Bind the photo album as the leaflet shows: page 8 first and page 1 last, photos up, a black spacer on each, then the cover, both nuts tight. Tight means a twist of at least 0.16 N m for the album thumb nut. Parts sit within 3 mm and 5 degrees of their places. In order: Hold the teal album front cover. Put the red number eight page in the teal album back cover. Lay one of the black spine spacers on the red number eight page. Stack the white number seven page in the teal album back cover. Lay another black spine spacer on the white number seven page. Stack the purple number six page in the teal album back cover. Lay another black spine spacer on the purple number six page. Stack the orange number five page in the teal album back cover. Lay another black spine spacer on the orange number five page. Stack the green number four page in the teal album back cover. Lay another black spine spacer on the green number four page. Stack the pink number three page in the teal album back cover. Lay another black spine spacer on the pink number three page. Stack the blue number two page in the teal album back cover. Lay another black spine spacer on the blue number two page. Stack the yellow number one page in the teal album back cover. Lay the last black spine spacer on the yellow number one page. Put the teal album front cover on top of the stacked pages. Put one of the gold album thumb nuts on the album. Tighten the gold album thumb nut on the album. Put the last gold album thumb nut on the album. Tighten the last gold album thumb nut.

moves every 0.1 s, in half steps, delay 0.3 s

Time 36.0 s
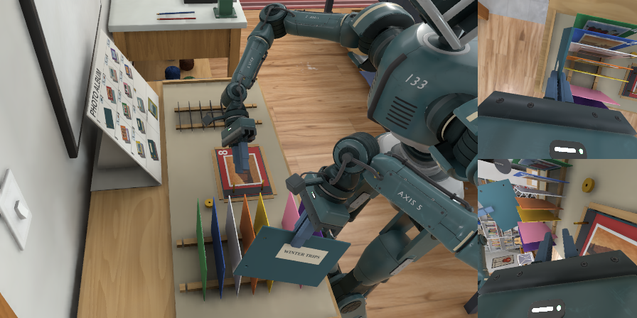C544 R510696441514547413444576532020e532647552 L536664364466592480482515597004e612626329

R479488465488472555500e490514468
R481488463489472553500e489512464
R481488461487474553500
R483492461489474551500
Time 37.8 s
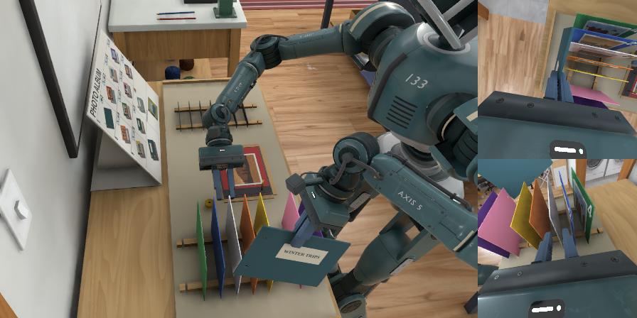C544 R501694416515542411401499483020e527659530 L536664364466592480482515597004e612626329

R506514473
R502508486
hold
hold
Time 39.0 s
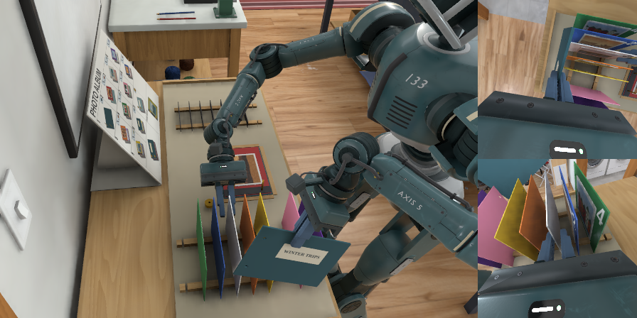C544 R503699407515543411402499483004e527661522 L536664364466592480482515597004e612626329

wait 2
R499484504
R498464512
R493444533
R488432557
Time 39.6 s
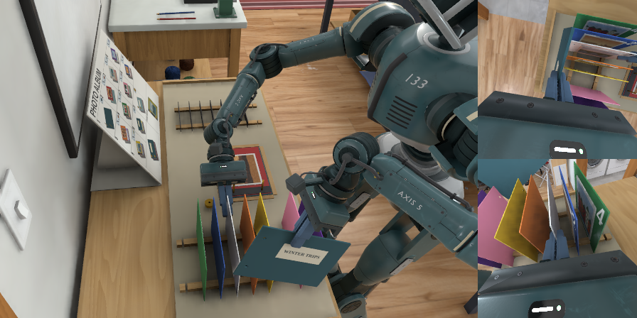C544 R503699408515543411402499483001e527660522 L536664364466592480482515597004e612626329

R483438582
R482448602e514470587
R479466612e524480588
R478482616e533492583
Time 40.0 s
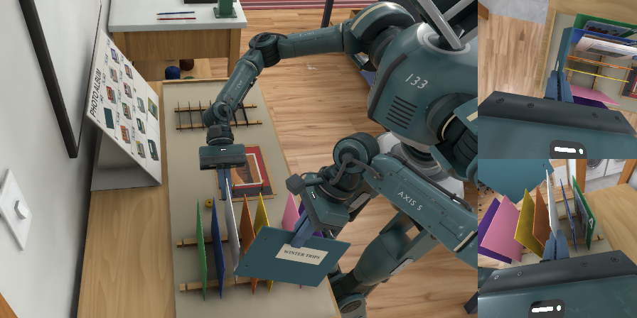C544 R501686417515543411401499483001e526653534 L536664364466592480482515597004e612626329

R480494616501500496500e536496576
R485502609501500490500e534492563
R493506594505502478500e528490548
R504508575511504465500e520494531
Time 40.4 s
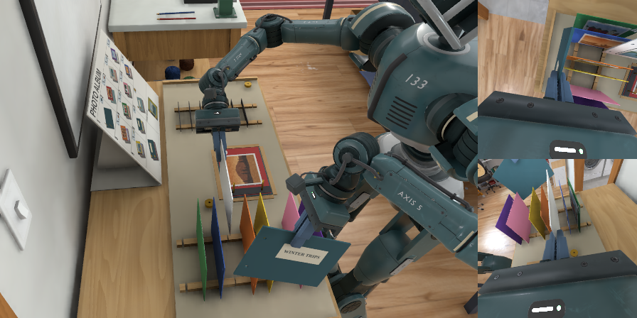C544 R497679442515543411401499483001e533649553 L536664364466592480482515597004e612626329

R514512558514506454500e511490520
R522514545517508446500
R521514537518508442500
R521514537518508440500
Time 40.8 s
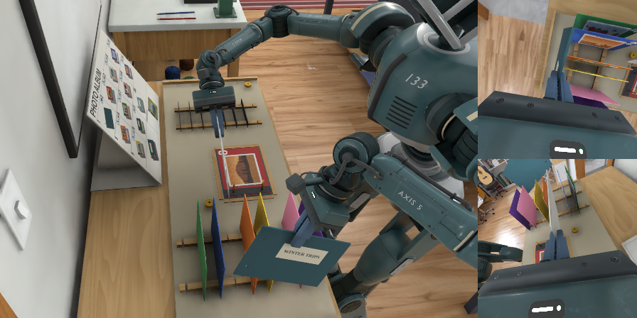C544 R496680461522545413403520486001e538647561 L536664364466592480482515597004e612626329

R519514537518508442500
R517512537520508442500
R515514536520508440500
R512514534518508442500
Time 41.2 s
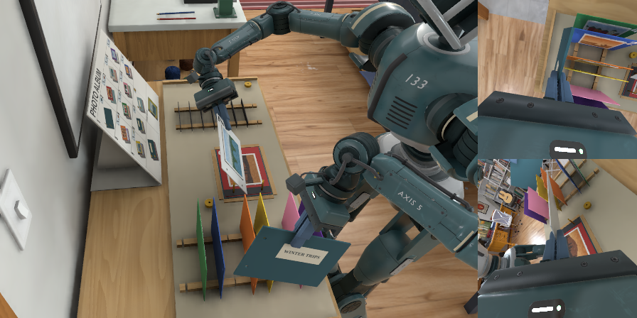C544 R501683470536543417421561497001e538646562 L536664364466592480482515597004e612626329

R512518534518508442500
R510518534518506444500
R508520531515506448500
R505522525514506457500
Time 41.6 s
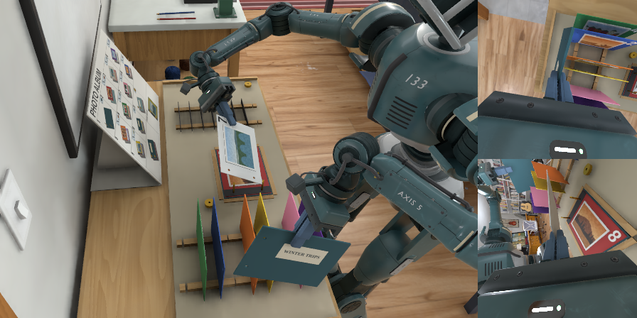C544 R504686478549535420456589512001e537648561 L536664364466592480482515597004e612626329

R504524515510504473500e493506489
R503522506504502488500
R500514502501500496500
hold
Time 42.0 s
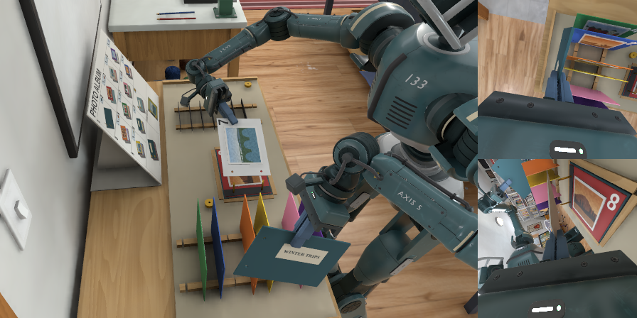C544 R506691484556525421491597524001e536650558 L536664364466592480482515597004e612626329

hold
hold
hold
hold
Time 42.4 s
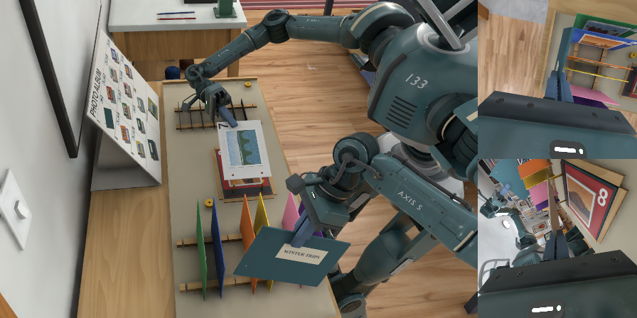C544 R506694485557524421495597525001e536651557 L536664364466592480482515597004e612626329

hold
R503500490
R504502482
R505506478
R503508480
R502512488
R501514496
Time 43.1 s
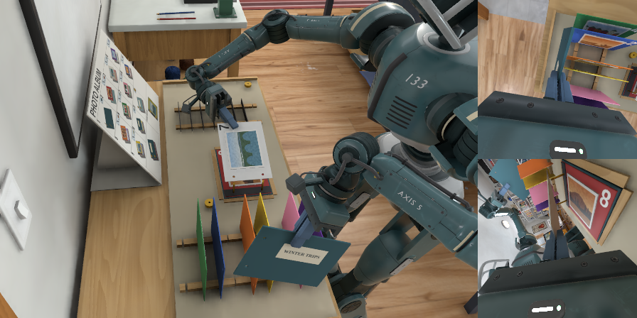C544 R506694482557524421494597525001e536652557 L536664364466592480482515597004e612626329

R500514500
R500512500
hold
hold
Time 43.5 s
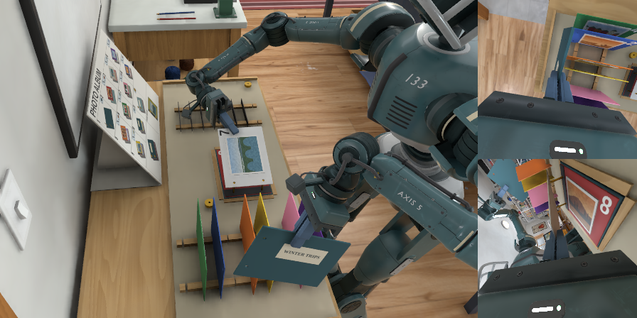C544 R507697480557524421495597525001e535653555 L536664364466592480482515597004e612626329

R500500500
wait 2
R500506500500498502500
R500512498502498502500
R500518498504500501500
R502522498
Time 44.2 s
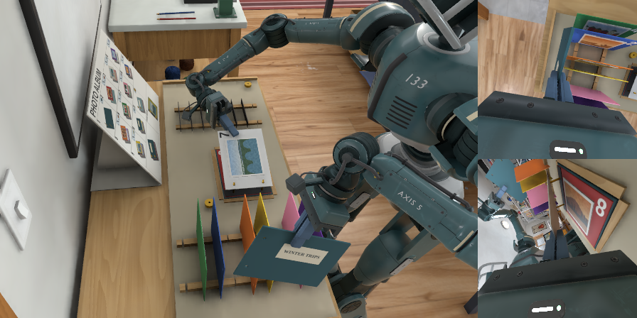C544 R507698480557524421494597525001e535654554 L536664364466592480482515597004e612626329

R502518498502500500500
R500510498502500500540
R500504498502500500540
R500500500502500500540
